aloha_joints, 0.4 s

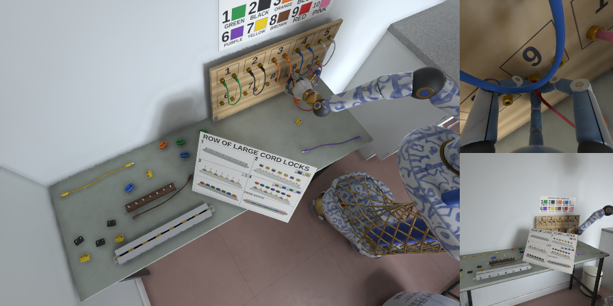R joints -47 70 7 73 -119 54 -62, 640 453 138, 95 7 -31, -25 -42 -87, 7, tips 0 -12 130, 10 6 131, -10 5 130. Torso joints 587. Base. Camera -20 986 1016, 38 -16 -91, -29 -96 4
[-0.823, 1.222, 0.130, 1.268, -2.074, 0.942, -1.079, 0.05, 0.000, -0.012, 0.130, 0.010, 0.006, 0.131, -0.010, 0.005, 0.130, 0.587, 0.000, 0.000, 0.000]

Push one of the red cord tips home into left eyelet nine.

[-0.823, 1.222, 0.129, 1.271, -2.071, 0.942, -1.078, 0.08, 0.000, -0.015, 0.130, 0.011, 0.007, 0.131, -0.012, 0.006, 0.131, 0.587, 0.000, 0.000, -0.001]
